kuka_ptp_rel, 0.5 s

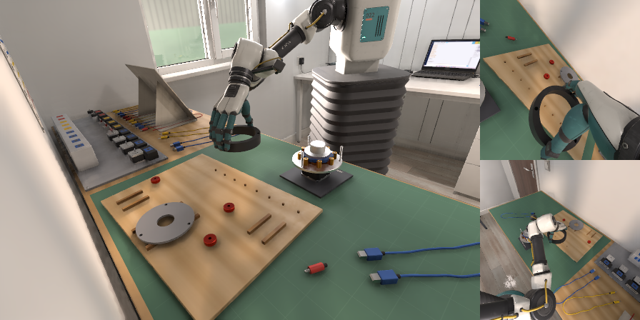R joints 12 56 105 34 -80 40, 477 -516 122, 0 0 -100, 87 -49 0, 96, tips 16 -25 117, 22 113 119, 4 113 122, -12 110 120, -28 106 100. Torso joints 353. Base. Camera 1091 -485 387, -88 -5 -48, 0 100 -9

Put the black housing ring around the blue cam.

PTP_REL {A1 14.17, A2 -30.69, A3 1.67, A4 -32.23, A5 -20.54, A6 -5.76}
